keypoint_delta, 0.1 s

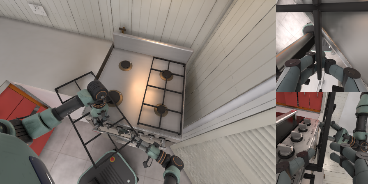R 27 686 107, -84 3 54, -15 -97 -18, 28, tips 0 -22 146, 12 23 146, -12 23 146. L -151 697 187, -6 94 -34, 81 24 53, 0, tips 0 1 144, 12 -2 145, -12 -3 145. Camera 725, 7 87 49, 100 -7 0

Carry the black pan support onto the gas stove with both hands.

R494501503499490501501506503t500505500i500496500m500496500 L500497500501500500501500500t500479487i500516491m500518490
